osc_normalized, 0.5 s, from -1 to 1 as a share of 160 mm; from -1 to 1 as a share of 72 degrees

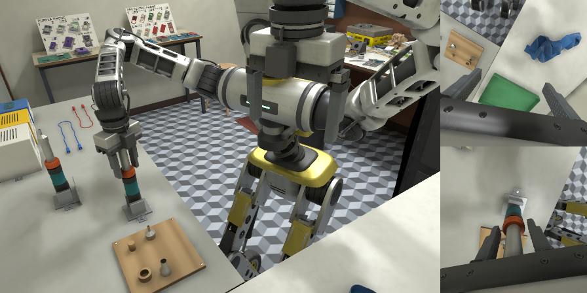R 402 -219 148, 0 0 -100, -99 -13 0, 48. L 380 244 409, 0 0 -100, 0 100 0, 110. Base. Camera 745 444 614, -63 -59 -51, -66 75 -5

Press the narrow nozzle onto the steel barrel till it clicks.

[0.002, 0.004, 0.317, 0.000, 0.000, 0.000, 0.13, 0.000, 0.000, 0.000, 0.000, 0.000, 0.000, -1.00, 0.000, 0.000, 0.000]
